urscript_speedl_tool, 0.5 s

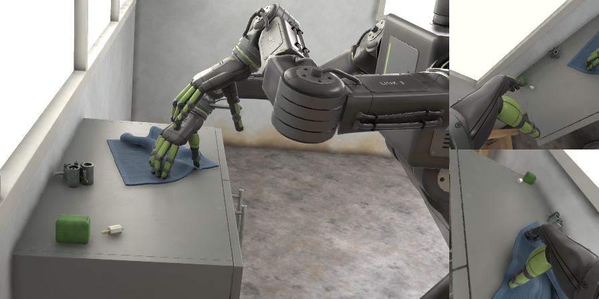R -57 579 1381, -1 100 -1, -66 -1 -75, 96, tips 15 -13 123, 21 106 124, 5 105 125, -13 107 122, -28 104 102. L 4 362 1098, 0 100 0, 100 0 6, 96, tips 15 12 123, 21 -106 124, 4 -106 125, -13 -107 122, -28 -104 102. Camera 594, 3 35 94, 100 -9 0

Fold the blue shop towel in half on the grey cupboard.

speedl(in_tool([0.056, 0.024, 0.000, -0.01, 0.00, -0.47]), a=5) # right
rq_move(0) # right
set_thumb([0.000, 0.000, 0.000]) # right
set_index([0.000, 0.000, 0.000]) # right
set_middle([-0.002, 0.002, 0.002]) # right
set_ring([0.000, 0.000, 0.000]) # right
set_little([0.000, 0.000, 0.000]) # right
speedl(in_tool([0.000, 0.000, 0.000, 0.00, 0.00, 0.00]), a=5) # left
rq_move(0) # left
set_thumb([0.000, 0.000, 0.000]) # left
set_index([0.000, 0.000, 0.000]) # left
set_middle([0.000, 0.000, 0.000]) # left
set_ring([0.000, 0.000, 0.000]) # left
set_little([0.000, 0.000, 0.000]) # left
